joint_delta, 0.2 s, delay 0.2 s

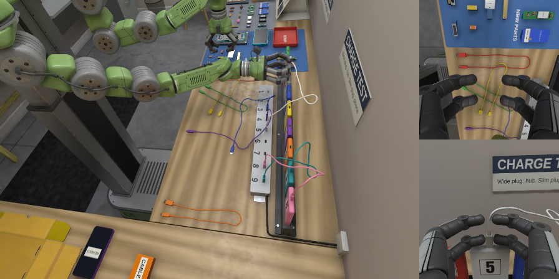R joints -34 45 1 38 68 41 2, 803 120 191, 100 -1 3, -1 -100 0, 10, tips 18 -14 130, 18 12 130, -18 14 131, -18 -14 131. L joints 12 -4 88 32 112 156 -80, 523 291 158, 0 1 -100, 100 -1 0, 36, tips 19 26 131, 18 -26 131, -18 -26 131, -18 26 131. Torso joints 672. Base. Camera 714 -647 756, -21 58 -78, 98 17 -14

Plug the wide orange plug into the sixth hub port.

R478361615611638517329549t500476508i500527510m500526509r500474509 L500498501501500500500499t500500500i500500500m500500500r500500500 B500500500
